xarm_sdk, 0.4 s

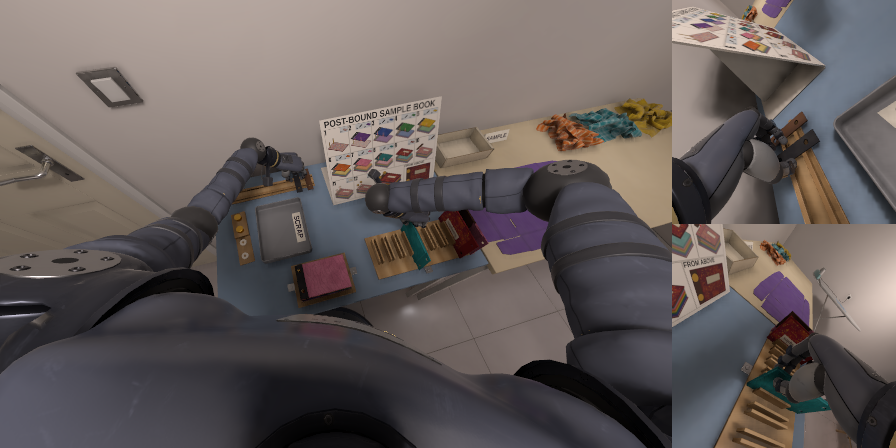R 488 -138 105, 0 -18 -98, 47 -87 16, 7, tips 15 35 124, 24 57 126, 6 58 125, -10 40 66, -21 39 60. L 615 295 36, 15 8 -99, -49 87 0, 14, tips 15 -27 124, 15 -68 125, 7 -43 73, -10 -40 65, -21 -39 58. Base. Head 13 63. Camera 112 15 735, 44 11 -89, 23 -97 0
right.set_servo_cartesian([488.5, -138.0, 105.5, 170.9, 4.9, 27.5])
right.set_gripper_position(66)
right.move_thumb(15.3, 35.1, 124.0)
right.move_index(24.0, 57.1, 125.6)
right.move_middle(6.1, 57.9, 125.3)
right.move_ring(-9.9, 40.1, 65.9)
right.move_little(-21.4, 38.8, 59.6)
left.set_servo_cartesian([615.4, 295.1, 35.5, -180.0, 9.8, -150.5])
left.set_gripper_position(121)
left.move_thumb(15.4, -27.2, 124.2)
left.move_index(15.3, -68.2, 125.0)
left.move_middle(6.5, -43.4, 73.2)
left.move_ring(-9.7, -40.1, 65.2)
left.move_little(-21.0, -38.9, 58.4)
base.move(0.0, 0.0, 0.0)
head.move(13.4, 63.0)

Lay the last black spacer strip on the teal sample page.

right.set_servo_cartesian([488.3, -138.1, 105.6, 170.9, 4.9, 27.5])
right.set_gripper_position(0)
right.move_thumb(15.3, 40.7, 123.4)
right.move_index(23.4, 50.2, 125.1)
right.move_middle(6.2, 53.0, 124.5)
right.move_ring(-9.9, 40.1, 65.7)
right.move_little(-20.5, 39.0, 59.1)
left.set_servo_cartesian([614.6, 295.6, 19.3, -180.0, 9.9, -150.5])
left.set_gripper_position(145)
left.move_thumb(15.4, -25.2, 124.2)
left.move_index(15.3, -69.2, 125.0)
left.move_middle(6.5, -43.4, 74.2)
left.move_ring(-9.7, -40.1, 66.2)
left.move_little(-21.0, -38.9, 59.4)
